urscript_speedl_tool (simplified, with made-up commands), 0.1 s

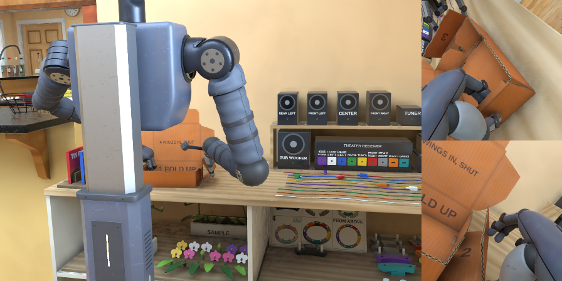R -13 401 1709, -6 86 51, 13 -50 86, 61, tips 1 8 122, 24 86 125, 6 84 125, -10 41 66, -21 39 59. L -281 437 1770, 1 98 22, -98 -4 21, 3, tips 16 -41 121, 23 -60 124, 7 -59 124, -10 -43 56, -22 -42 51. Base. Camera 479, 0 17 99, 100 3 0

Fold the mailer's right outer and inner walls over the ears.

right: speedl(in_tool([0.108, 0.045, 0.008, 0.46, 0.10, -0.75]), a=5)
right: rq_move(91)
right: set_thumb([0.018, 0.005, 0.005])
right: set_index([0.000, 0.000, 0.000])
right: set_middle([0.000, 0.000, 0.000])
right: set_ring([0.000, 0.000, 0.000])
right: set_little([0.000, 0.000, 0.000])
left: speedl(in_tool([0.000, 0.000, 0.000, 0.00, 0.00, 0.00]), a=5)
left: rq_move(255)
left: set_thumb([0.000, 0.000, 0.000])
left: set_index([0.000, 0.000, 0.000])
left: set_middle([0.000, 0.000, 0.000])
left: set_ring([0.000, 0.000, 0.000])
left: set_little([0.000, 0.000, 0.000])
set_base([0.000, 0.000, 0.01])
